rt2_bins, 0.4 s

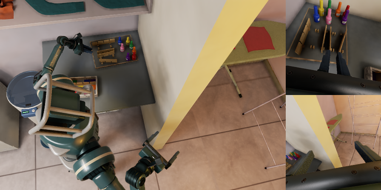R 353 -315 485, 91 24 -33, 24 -97 -5, 110. L 363 549 120, 70 -27 -66, -35 -94 0, 17. Base. Camera 105 -404 1433, 27 32 -91, 85 -53 6

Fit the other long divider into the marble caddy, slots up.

0 128 128 128 128 128 128 0 179 180 126 126 121 137 215 128 128 128
